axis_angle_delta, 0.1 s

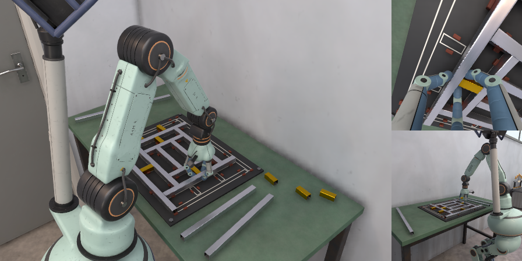R 327 78 22, -2 3 -100, 2 100 3, 28, tips 0 -18 147, 20 13 147, -20 14 146. Base. Camera -239 -674 844, 49 67 -56, 79 -61 -3

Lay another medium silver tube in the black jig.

position: 0.1 0.0 -0.2; rotation: 0.04 -0.94 -0.34 0.1; gripper: 1.3; thumb: 0.0 1.1 -0.5; index: -0.1 -0.7 -0.1; middle: 0.1 -0.6 -0.1
base: 0.0 0.0 0.0
